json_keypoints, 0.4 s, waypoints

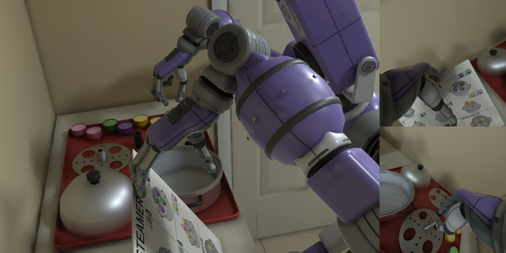R 430 -342 159, 0 0 -100, 100 0 0, 20, tips 15 30 123, 24 64 125, 6 66 125, -10 40 65. L 520 143 275, 0 0 -100, -100 0 0, 96, tips 15 12 123, 21 -106 124, 4 -106 125, -13 -107 122. Base. Camera 610 693 693, -18 -84 -51, -97 25 -7
{"right": {"points": [429.8, -342.0, 278.7, 410.0, -342.1, 158.6, 449.9, -342.1, 158.7], "thumb": [15.5, 30.1, 123.3], "index": [23.5, 64.3, 124.6], "middle": [6.0, 65.7, 124.5], "ring": [-10.0, 40.4, 65.2]}, "left": {"points": [519.9, 143.2, 394.9, 461.8, 143.1, 274.9, 577.8, 143.2, 274.8], "thumb": [15.1, 12.0, 123.1], "index": [21.1, -106.1, 124.1], "middle": [4.0, -106.2, 125.3], "ring": [-12.5, -106.9, 121.5]}, "base": [0.0, 0.0, 0.000]}

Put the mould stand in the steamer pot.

{"right": {"points": [429.8, -341.4, 234.2, 407.0, -341.6, 114.2, 452.9, -341.2, 114.3], "thumb": [14.7, 26.5, 123.9], "index": [23.4, 67.6, 125.3], "middle": [6.0, 67.3, 125.2], "ring": [-10.0, 40.4, 65.4]}, "left": {"points": [519.8, 143.1, 395.0, 461.7, 143.1, 275.0, 577.7, 143.1, 274.9], "index": [21.2, -107.0, 123.5]}, "base": [-0.1, 0.0, 0.000]}
